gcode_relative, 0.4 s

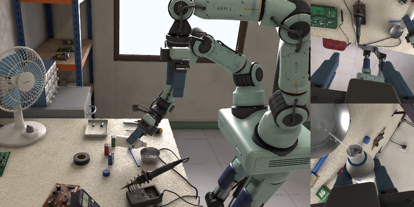R 491 15 74, 67 56 -49, -4 68 73, 43. L 373 220 387, 0 0 -100, 5 -100 0, 89. Camera 528 1019 686, -11 -91 -40, -99 10 5

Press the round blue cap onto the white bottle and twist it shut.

T1 G91 G1 X-3.0 Y-12.2 Z-2.9 A10.4 B12.5 C-8.5 S33.5
T2 G91 G1 X38.4 Y-20.2 Z-48.4 A0.0 B0.1 C15.0 S81.0
